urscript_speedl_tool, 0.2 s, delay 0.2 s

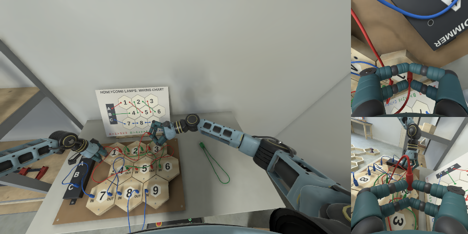R -127 484 310, -95 27 -16, -23 -27 94, 5, tips 19 -10 108, 19 11 108, -19 5 107, -19 -5 107. L -394 614 280, 19 96 18, -76 3 65, 0, tips 19 6 109, 19 -6 110, -19 -9 109, -19 9 109. Base. Head -5 48. Camera 671, 0 74 67, 100 0 0

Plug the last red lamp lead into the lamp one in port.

speedl(in_tool([0.000, 0.000, 0.000, 0.00, 0.00, 0.00]), a=5) # right
rq_move(255) # right
set_thumb([0.000, 0.000, 0.000]) # right
set_index([0.000, 0.000, 0.000]) # right
set_middle([0.000, 0.000, 0.000]) # right
set_ring([0.000, 0.000, 0.000]) # right
speedl(in_tool([0.002, 0.002, -0.004, 0.00, 0.00, 0.00]), a=5) # left
rq_move(202) # left
set_thumb([0.000, 0.013, 0.002]) # left
set_index([0.000, 0.000, 0.000]) # left
set_middle([0.000, 0.000, 0.000]) # left
set_ring([0.000, 0.000, 0.000]) # left
set_base([0.000, 0.000, 0.00])
set_head([0.00, 0.00])
